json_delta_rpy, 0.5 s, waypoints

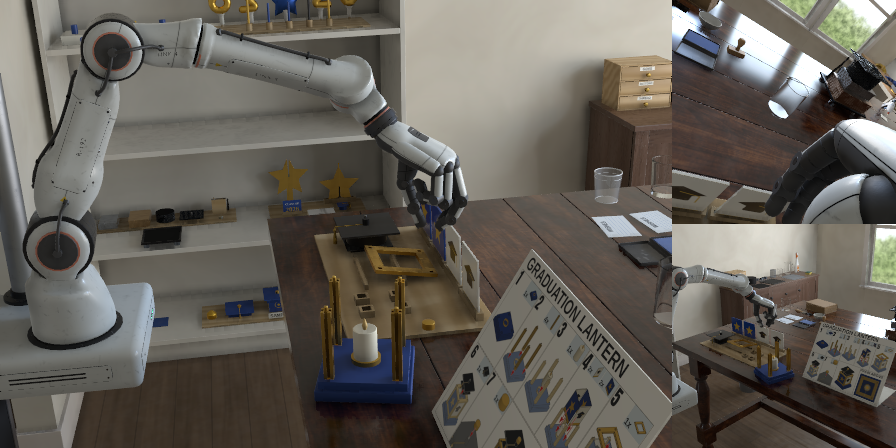R 732 8 187, 3 -4 -100, 92 -38 4, 18, tips 22 47 177, 33 86 178, 9 86 178, -14 57 94, -30 55 85. Base. Camera 405 -1478 778, 9 93 -37, 99 -12 -4

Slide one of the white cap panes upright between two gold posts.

{"arm": {"position": {"x": 62.8, "y": 88.2, "z": -20.4}, "rotation": {"roll": 1.8, "pitch": -0.5, "yaw": 23.3}, "thumb": {"thumb_x": 0.1, "thumb_y": -0.1, "thumb_z": -0.4}, "index": {"index_x": 0.0, "index_y": 0.2, "index_z": 0.1}, "middle": {"middle_x": 0.0, "middle_y": 0.1, "middle_z": -0.1}, "ring": {"ring_x": -0.1, "ring_y": 0.0, "ring_z": 0.4}, "little": {"little_x": 0.2, "little_y": -0.1, "little_z": 0.3}}}
